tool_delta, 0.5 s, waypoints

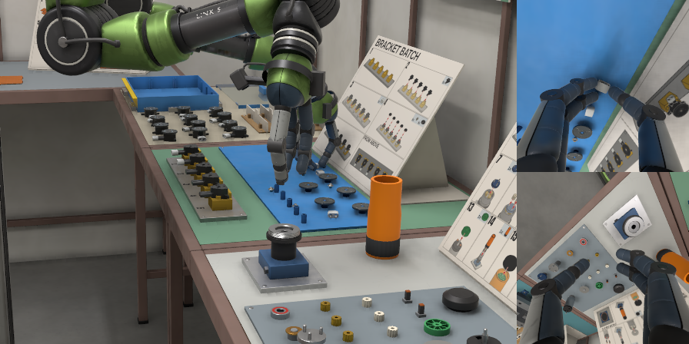R 45 318 1118, 0 100 0, 32 0 95, 38, tips 0 -28 145, 12 27 147, -12 27 147. L 131 490 1765, 0 100 0, 87 0 49, 14, tips 0 17 145, 12 -16 147, -12 -13 146. Base. Camera 1311, 0 28 96, 100 -2 0

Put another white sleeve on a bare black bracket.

R500500500501500500501t500500500i500500500m500500500 L500499498500500500486t500491497i500508498m500504498 B501500500
